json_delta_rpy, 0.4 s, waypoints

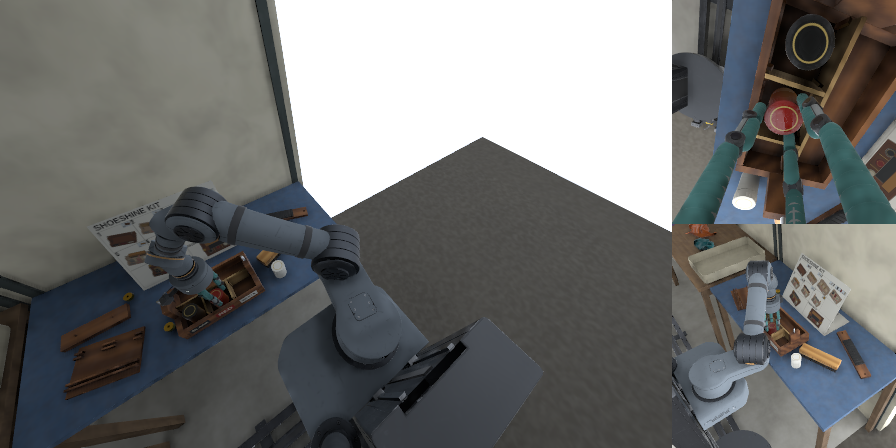R 489 309 81, 0 0 -100, 49 87 0, 51. Base. Camera 1 125 878, 50 -36 -79, -58 -81 0

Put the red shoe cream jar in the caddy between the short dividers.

{"arm": {"position": {"x": 0.4, "y": 0.4, "z": -3.3}, "grip": 0.34}}
